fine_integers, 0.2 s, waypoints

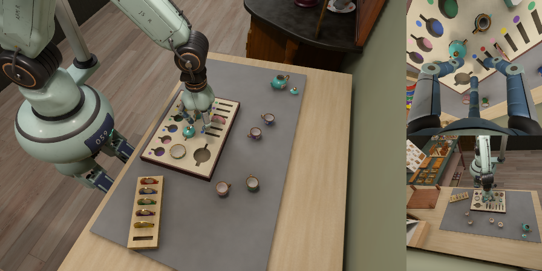R 428 95 99, -1 1 -100, 96 28 -1, 42, tips 0 -30 146, 25 14 146, -24 14 146. Base. Camera 660 -344 682, -28 53 -80, 93 36 -8
42839,9452,9889,-18809,-24988,65,4164,0,-2997,14644,2453,1407,14635,-2443,1412,14639,0,0,0

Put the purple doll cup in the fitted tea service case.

57312,14048,8883,-6399,-30653,30,4804,0,-3255,14633,2808,1593,14634,-2699,1552,14639,-58,3,0
